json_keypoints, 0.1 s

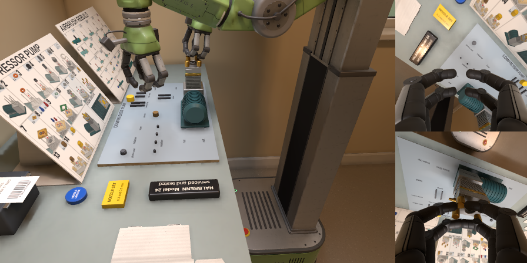R 364 -51 997, 26 10 -96, -34 94 0, 10, tips 17 -13 130, 18 13 130, -18 6 129, -18 -5 129. L 490 238 1014, 0 0 -100, 65 -76 0, 15, tips 19 15 131, 18 -16 131, -18 -15 130, -18 15 130. Base. Camera 390 846 1278, -4 -83 -55, -100 5 0
{"right": {"points": [333.1, -63.1, 1112.3, 369.5, -65.6, 997.0, 359.2, -37.3, 997.1], "thumb": [17.3, -12.9, 129.9], "index": [18.4, 13.3, 130.2], "middle": [-18.4, 5.6, 128.8], "ring": [-18.4, -4.6, 129.1]}, "left": {"points": [490.2, 238.4, 1133.9, 501.5, 225.2, 1013.8, 478.9, 251.8, 1013.9], "thumb": [18.6, 15.4, 130.8], "index": [18.4, -15.5, 130.8], "middle": [-18.4, -15.3, 130.4], "ring": [-18.4, 14.8, 130.3]}, "base": [0.0, 0.0, 0.000]}

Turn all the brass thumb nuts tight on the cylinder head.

{"right": {"points": [333.0, -60.1, 1111.9, 367.1, -66.0, 996.6, 364.8, -46.1, 996.6], "thumb": [18.7, 6.0, 116.7], "index": [18.4, -15.0, 109.1], "middle": [-18.4, -18.9, 108.7], "ring": [-18.4, 21.3, 108.2]}, "left": {"points": [490.3, 238.3, 1133.8, 501.6, 225.1, 1013.8, 479.0, 251.7, 1013.8], "thumb": [18.6, 15.2, 130.7], "index": [18.4, -15.6, 131.0], "middle": [-18.4, -14.5, 130.4], "ring": [-18.4, 15.1, 130.5]}}
